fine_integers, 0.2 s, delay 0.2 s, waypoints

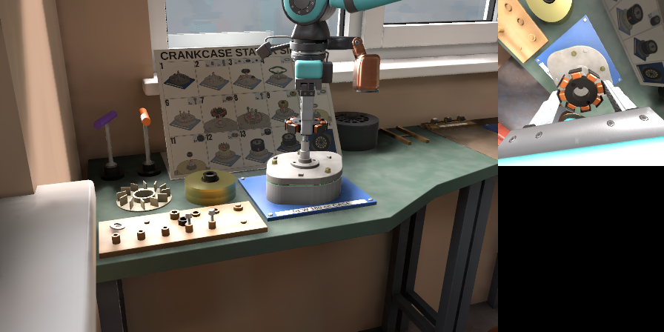R 626 -181 153, 0 0 -100, 5 -100 0, 82. Base. Camera 611 690 396, 14 -92 -36, -99 -14 -1
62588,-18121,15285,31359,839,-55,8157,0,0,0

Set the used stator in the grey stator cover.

62592,-18049,14399,31384,838,-30,7155,81,23,1
